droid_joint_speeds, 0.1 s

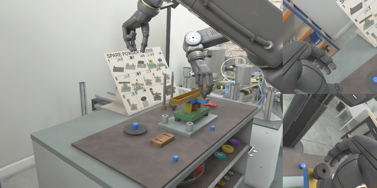R joints 110 37 -117 94 146 -80 -103, 428 -118 150, -5 4 -100, -82 57 7, 32, tips 12 17 104, 20 61 105, 6 61 105, -8 34 56, -18 32 50. L joints 135 40 -113 105 91 -71 64, 533 139 321, 0 0 -100, -100 0 0, 25, tips 13 -21 105, 20 -58 105, 5 -58 105, -8 -34 56, -18 -33 50. Torso joints 717. Base. Camera 29 688 397, 64 -71 -29, -75 -67 0

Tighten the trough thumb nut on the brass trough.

[-0.01, 0.03, -0.01, 0.02, -0.02, 0.01, -0.02, 0.62, -0.001, 0.010, 0.000, 0.000, 0.000, 0.000, 0.000, 0.000, 0.000, 0.000, 0.000, 0.000, 0.000, 0.000, 0.000, 0.00, 0.00, 0.00, 0.00, 0.00, 0.00, 0.00, 0.69, 0.000, 0.000, 0.000, 0.000, 0.000, 0.000, 0.000, 0.000, 0.000, 0.000, 0.000, 0.000, 0.000, 0.000, 0.000, 0.000, 0.000, 0.000, 0.00]
